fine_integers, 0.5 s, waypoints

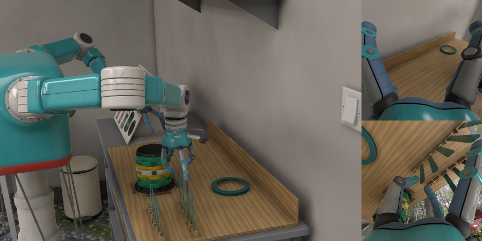R 398 -329 964, 1 0 -100, -100 10 0, 17, tips 0 -15 124, 96 0 109, 0 15 123, -96 0 108. L 511 141 1012, 70 -70 -14, -43 -57 70, 126, tips 0 94 109, 92 0 111, 0 -94 110, -95 0 109. Base. Camera -1 -1533 1492, 31 91 -29, 94 -34 -4
39773,-32921,96446,-21074,23213,-12,1744,0,-1549,12352,9597,0,10879,0,1534,12341,-9619,0,10846,51059,14104,101191,18592,-93,11380,12610,0,9378,10873,9213,0,11051,0,-9370,10955,-9458,0,10897,0,0,0

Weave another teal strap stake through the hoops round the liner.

39777,-32980,94809,-21081,23193,-26,1092,0,-949,12352,9589,0,10887,0,934,12341,-9647,0,10820,51049,14114,101182,18593,-93,11380,12610,0,9327,10880,9375,0,10917,0,-9401,10922,-9397,0,10903,-3,0,1
